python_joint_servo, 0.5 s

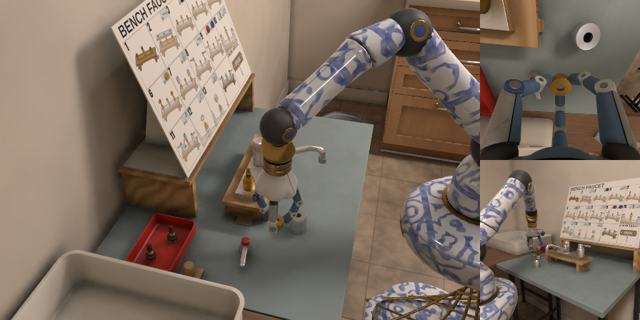R joints 12 40 46 92 -31 61 -106, 531 163 85, 0 1 -100, -84 54 1, 31, tips 0 -22 146, 21 12 146, -20 12 146. Torso joints 461. Base. Camera 463 954 871, 14 -78 -61, -99 -17 -2
arm.servo_j([0.216, 0.697, 0.795, 1.603, -0.535, 1.073, -1.853])
arm.gripper.move(0.031)
arm.move_thumb(0.000, -0.022, 0.146)
arm.move_index(0.021, 0.012, 0.146)
arm.move_middle(-0.020, 0.012, 0.146)
torso.move(0.461)
base.move(0.000, 0.000, 0.000)

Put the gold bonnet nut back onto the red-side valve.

arm.servo_j([0.349, 0.723, 0.897, 1.401, -0.553, 1.286, -2.367])
arm.gripper.move(0.015)
arm.move_thumb(0.000, -0.007, 0.140)
arm.move_index(0.003, 0.001, 0.137)
arm.move_middle(-0.002, 0.002, 0.137)
